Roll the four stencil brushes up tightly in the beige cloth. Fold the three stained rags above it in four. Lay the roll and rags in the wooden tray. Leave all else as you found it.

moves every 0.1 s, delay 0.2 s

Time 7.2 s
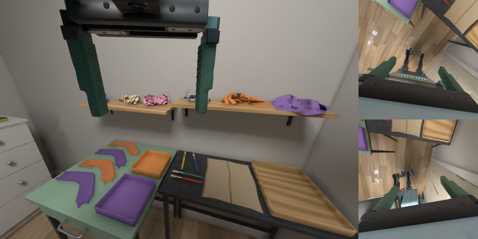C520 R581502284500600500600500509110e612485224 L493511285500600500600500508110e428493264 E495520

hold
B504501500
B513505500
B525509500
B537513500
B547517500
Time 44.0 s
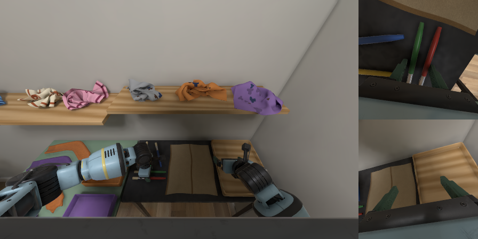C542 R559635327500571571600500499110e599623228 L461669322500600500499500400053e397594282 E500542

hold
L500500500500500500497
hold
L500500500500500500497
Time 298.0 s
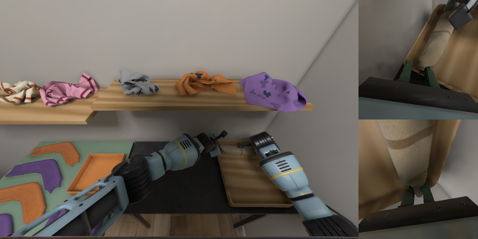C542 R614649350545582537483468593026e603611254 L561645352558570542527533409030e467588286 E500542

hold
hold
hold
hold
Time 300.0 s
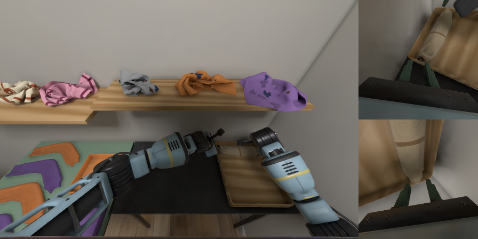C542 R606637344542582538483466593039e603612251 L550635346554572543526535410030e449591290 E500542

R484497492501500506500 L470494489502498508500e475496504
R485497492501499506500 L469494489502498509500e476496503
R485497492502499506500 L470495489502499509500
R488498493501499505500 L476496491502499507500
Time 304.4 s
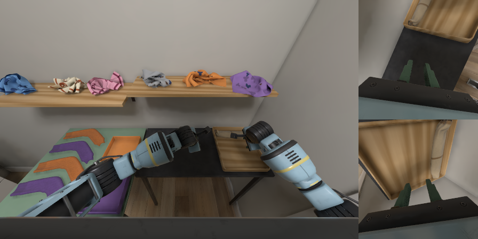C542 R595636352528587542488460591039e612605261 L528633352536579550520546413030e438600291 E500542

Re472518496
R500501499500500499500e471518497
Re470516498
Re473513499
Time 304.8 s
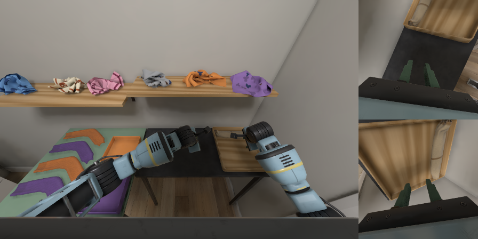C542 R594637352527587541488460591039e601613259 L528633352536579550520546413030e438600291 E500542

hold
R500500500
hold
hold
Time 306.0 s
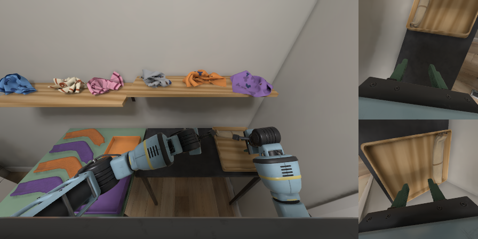C542 R588636347509588547497453588049e588622252 L526623345530575560510560420055e436598293 E500542

R485498488503502515500 L500472486510504508500
R487500488501505515500 L504473491509503506500
R489500489500507514500 L507472494508503503500
R490500489499508513500 L509471496508504502500
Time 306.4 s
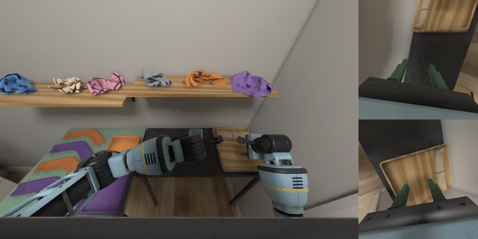C542 R582636341491586550511451586049e583626246 L526611339525568569498572431055e437594296 E500542

R489499489499509513500 L509471497508504503500
R490500490498509513500 L509471497508503503500
R490500490498508513500e481504494 L509471497508503502500
R490500490499508513500 L509472497508504502500
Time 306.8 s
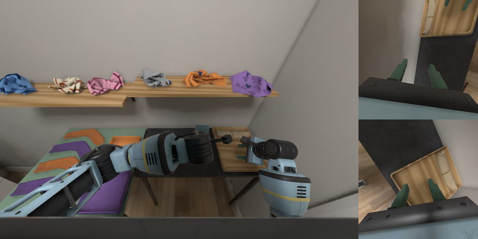C542 R578635337482584551529455585049e579627243 L529600337527561575492579439055e440590298 E500542

R489499490499509513500 L509471497508504502500
R490499490499509513500 L509472498508503502500
R491499490499509514500 L510472499507503502500
R490499491500506514500 L512474503506503501500
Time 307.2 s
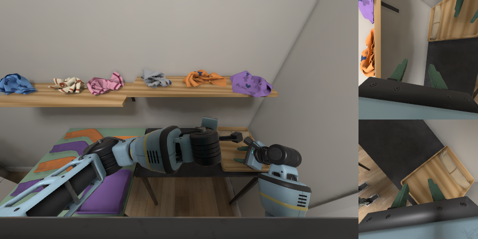C542 R573635333472580553548464580049e570629240 L533588336529552580487585450055e443584301 E500542

R490497492502504514500 L513477508505502500500
R491496492504503515500 L514480513503501500500
R491496492504502515500 L515482514502501499500e511485505
R492495492504501515500e492501489 L515482515503501499500
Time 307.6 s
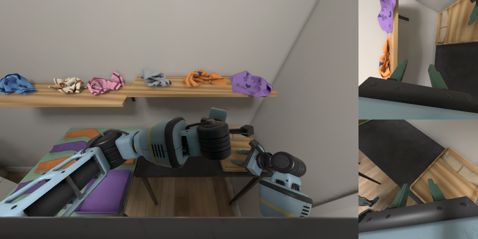C542 R569634329460572557561475575049e563630236 L538577338531545583484589458055e448578303 E500542

R491495492504501516500e499501485 L515482516503501499500
R492494493505501516500e504501482 L515481515503501499500
R492496492504501515500e503501481 L515483515502501499500
R492495492504501515500e497500483 L515481515502501499500
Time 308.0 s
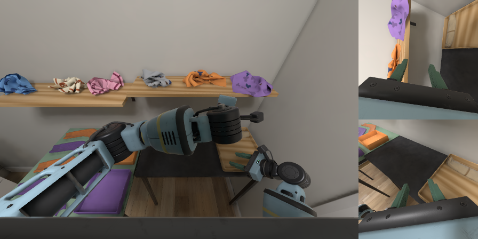C542 R565632325446557562568486572049e560630230 L545569344533542585484591461055e453571305 E500542

R492495493505501515500e496499484 L515482515503501498500
R494496494504501513500e499500485 L512486512
R496497495502501509500e501500489 L508490508501501500500
R498498497501501505500e501500494 L504494504501501500500
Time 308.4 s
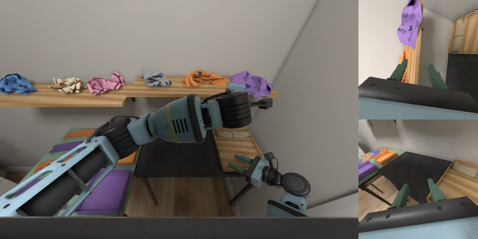C542 R562630322436540566571496571049e560631223 L552562351534538586486592464055e458566305 E500542

hold
hold
L500500500
L501501501
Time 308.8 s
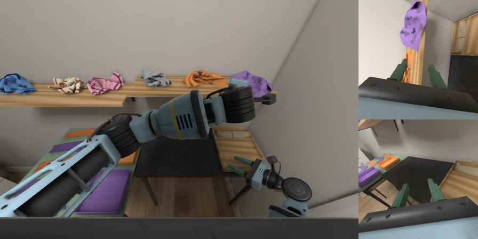C542 R561629321434535567572500570049e560630219 L553559352535538586485593465055e460564305 E500542

L504503506
L507504512
L511507519
L514509524
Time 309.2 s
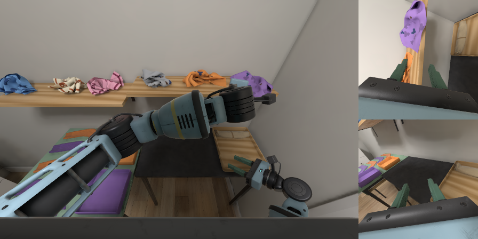C542 R561629321434535567572500570049e560630219 L555560355535538586485593465055e462564304 E500542

L516510525
L515510525
L512508519
L506504509
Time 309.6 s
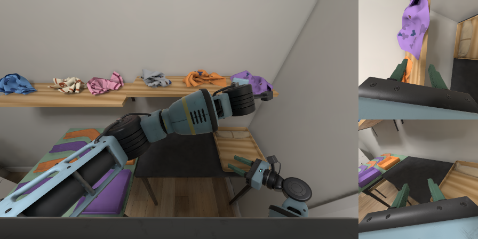C542 R561629321434535567572500570049e560630219 L561564364535538586485593465055e467563303 E500542

hold
hold
hold
hold
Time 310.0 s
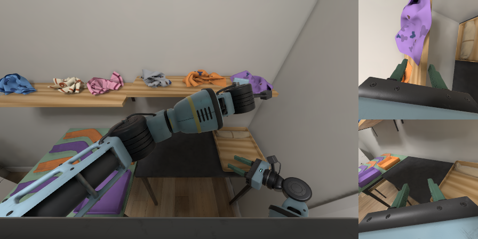C542 R561629321434535567572500570049e560630219 L563566368535538586485593465055e471562301 E500542

hold
L500501500
L500502500
hold
L500502500
L500502500
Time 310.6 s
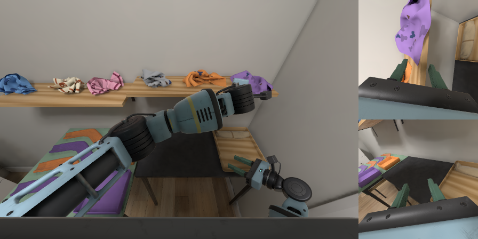C542 R561629321434535567572500570049e560630219 L563566368535538586485593465055e470562301 E500542

L500502500
L500502500
hold
L500501500
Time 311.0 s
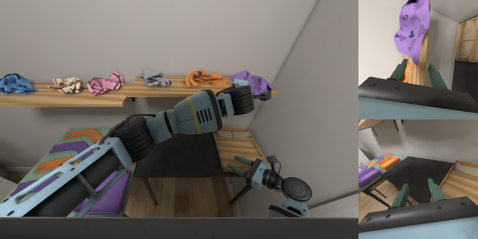C542 R561629321434535567572500570049e560630219 L563567368535538586485593465055e470563301 E500542

L500501500
hold
L500501500
hold
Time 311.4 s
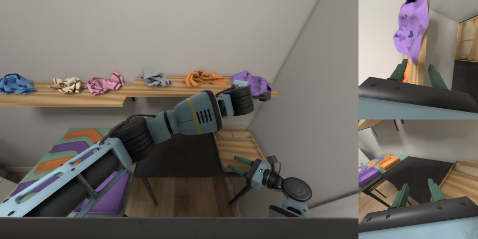C542 R561629321434535567572500570049e560630219 L563567368535538586485593465055e470563301 E500542

hold
L501500502500503500500
L502500504500506500500
L503501505500510500500
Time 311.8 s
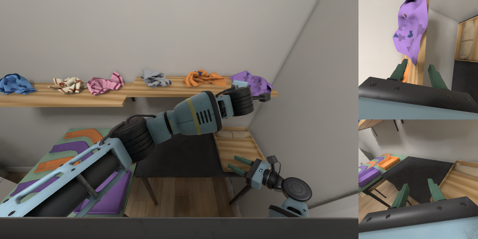C542 R561629321434535567572500570049e560630219 L563568368535538586485593465055e470563301 E500542

L504502506500513500500
L504503507500513500500
L505503507500513499500
L503504505500509499500
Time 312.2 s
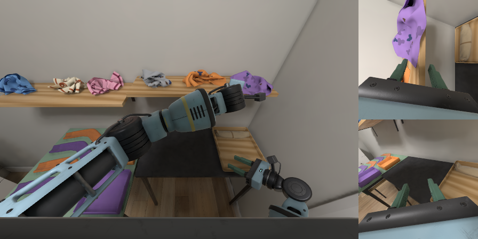C542 R561629321434535567572500570049e560630219 L565568370547538580481593468055e466563303 E500542

L501506502500504500500
L501507500
L500505500
L500503500
